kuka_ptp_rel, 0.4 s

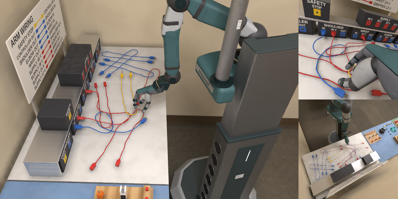R joints -74 58 128 -50 39, 155 452 892, -30 32 -90, 72 69 0, 17, tips 15 25 124, 15 69 126, 6 44 74. Torso joints 798. Base. Camera -802 658 1814, 72 -19 -66, -25 -97 1

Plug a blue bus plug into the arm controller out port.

PTP_REL {A1 -0.39, A2 10.57, A3 -2.76, A4 -11.47, A5 6.91}
GRIP(3.0)
SET_thumb({thumb_x 0.5, thumb_y 3.1, thumb_z -0.4})
SET_index({index_x 0.5, index_y -2.5, index_z -0.3})
SET_middle({middle_x -0.2, middle_y -0.1, middle_z 0.3})
